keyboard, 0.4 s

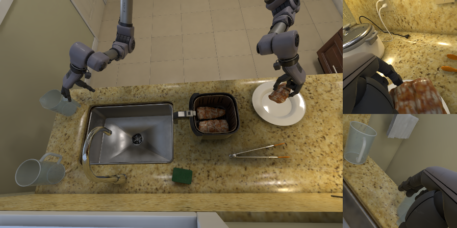R -513 665 390, -6 99 -16, -91 -12 -41, 96, tips 15 -12 123, 26 105 124, 5 106 125, -16 106 122, -40 102 103. L 440 684 367, -11 98 -18, -86 0 51, 28, tips 14 -16 124, 23 -75 126, 5 -43 71, -11 -40 63, -27 -38 57. Base. Camera 1786, -9 92 37, 100 9 0

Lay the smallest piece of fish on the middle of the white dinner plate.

L> d55 f43 w18 q12 x15 thumb 0 0 1 index 0 1 1 middle 0 0 -2 ring 0 0 -2 little 0 0 -2
